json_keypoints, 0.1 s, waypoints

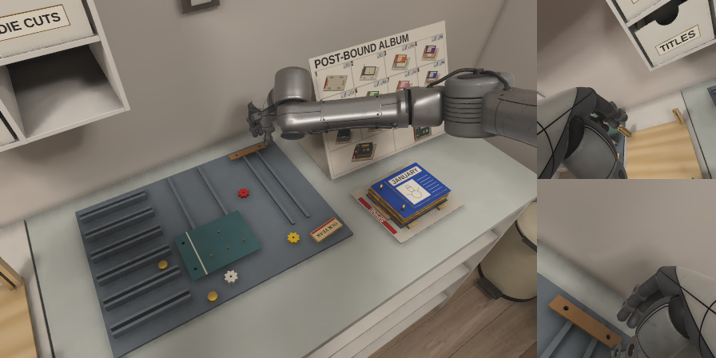R 731 -468 831, 0 0 -100, 92 -40 0, 29, tips 15 28 135, 25 73 135, 7 73 136, -12 73 131. L 673 250 1166, 0 0 -100, -100 0 0, 104, tips 9 10 133, 25 -112 135, 7 -113 135, -11 -113 131. Base. Camera 280 118 1473, 40 -54 -74, -81 -59 0
{"right": {"points": [731.6, -467.6, 951.2, 708.6, -458.1, 831.3, 753.4, -477.3, 831.0], "thumb": [14.9, 28.4, 134.5], "index": [24.6, 73.2, 135.5], "middle": [6.6, 73.5, 135.7], "ring": [-11.5, 73.4, 130.9]}, "left": {"points": [673.5, 250.2, 1286.2, 611.4, 250.3, 1166.4, 735.1, 250.3, 1166.1], "thumb": [8.8, 9.9, 133.1], "index": [24.9, -112.5, 134.8], "middle": [6.5, -112.5, 135.3], "ring": [-11.3, -113.2, 131.3]}, "base": [0.0, 0.0, 0.000]}

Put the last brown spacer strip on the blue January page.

{"right": {"points": [732.5, -468.5, 946.3, 710.0, -459.0, 826.4, 754.2, -478.1, 826.3], "thumb": [15.0, 28.3, 134.6], "middle": [6.6, 73.3, 135.8]}, "left": {"points": [673.6, 250.6, 1286.0, 611.6, 250.6, 1166.1, 735.3, 250.6, 1165.9]}, "base": [0.1, -0.1, 0.000]}
